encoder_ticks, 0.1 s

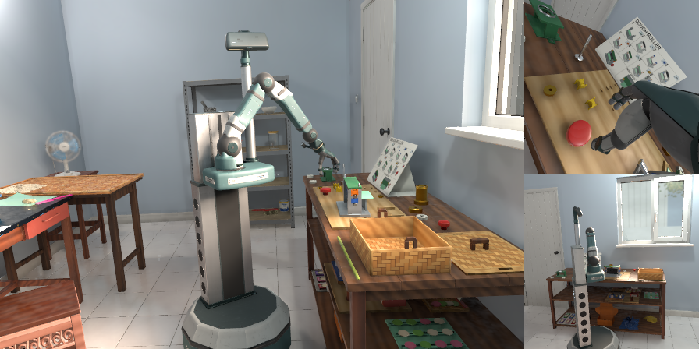R joints -84 28 116 -1 0, 100 545 140, 0 0 -100, 10 99 0, 72, tips 15 3 124, 24 91 125, 7 90 125. Torso joints 608. Base. Camera 1685 -710 543, -86 47 -20, 48 87 -5
1090,2371,3364,2037,2050,72,15,3,124,24,91,125,7,90,125,608,0,0,2048

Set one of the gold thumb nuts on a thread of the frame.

1018,2425,3311,2035,2053,72,15,3,124,24,90,125,7,91,125,608,0,0,2048
